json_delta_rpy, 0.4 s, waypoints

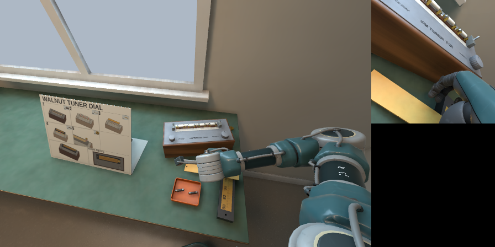R 380 -203 857, -8 -14 -99, 88 -48 0, 51, tips 15 14 124, 23 80 125, 6 80 125, -10 40 66, -21 39 60. Base. Camera 130 -24 1431, 66 -17 -73, -26 -97 0

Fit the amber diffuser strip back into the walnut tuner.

{"arm": {"position": {"x": 0.4, "y": 0.3, "z": -27.2}, "rotation": {"roll": -0.1, "pitch": -0.1, "yaw": -0.5}, "grip": 0.34, "thumb": {"thumb_x": 0.0, "thumb_y": 8.5, "thumb_z": 0.0}, "index": {"index_x": 0.0, "index_y": -7.1, "index_z": 0.0}, "middle": {"middle_x": 0.0, "middle_y": -7.1, "middle_z": 0.0}, "ring": {"ring_x": -0.8, "ring_y": 0.0, "ring_z": 0.4}, "little": {"little_x": 0.3, "little_y": 0.8, "little_z": -0.4}}}
